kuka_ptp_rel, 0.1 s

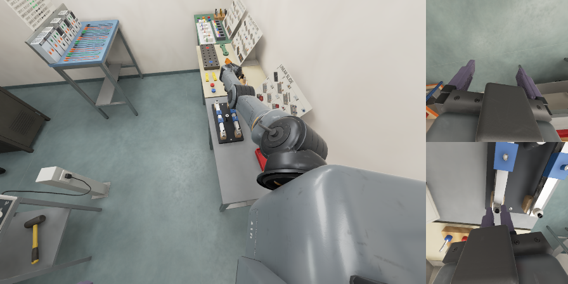R joints 35 52 61 21 48 -75 111, 220 -851 947, 0 0 -100, 78 63 0, 19. L joints 29 -2 14 75 -32 -106 20, 579 275 968, 0 0 -100, 0 -100 0, 94. Torso joints 557. Base. Head -77 60. Camera 175 -65 1673, 11 -49 -87, -98 -22 0

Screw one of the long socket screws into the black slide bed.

R: PTP_REL {A1 -1.62, A2 -0.99, A3 -0.32, A4 2.35, A5 -1.16, A6 -1.86, A7 -4.77}
L: PTP_REL {A1 0.00, A2 -0.01, A3 0.06, A4 0.09, A5 -0.02, A6 -0.11, A7 -0.04}
